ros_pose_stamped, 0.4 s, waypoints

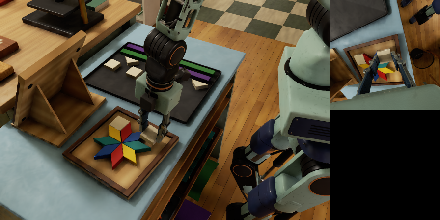R 417 144 72, 14 -5 -99, -92 35 -15, 44. Base. Camera 253 678 689, 17 -70 -70, -97 -23 0
pose: {position: {x: 0.4173, y: 0.1437, z: 0.0715}, orientation: {x: -0.567, y: 0.820, z: -0.063, w: 0.044}}
gripper: {position: 0.0443}
base: {forward: 0.0000, left: 0.0000, turn_left: 0.000}

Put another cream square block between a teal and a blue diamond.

pose: {position: {x: 0.4193, y: 0.1441, z: 0.0615}, orientation: {x: -0.568, y: 0.820, z: -0.063, w: 0.044}}
gripper: {position: 0.0406}
base: {forward: -0.0003, left: -0.0002, turn_left: 0.000}
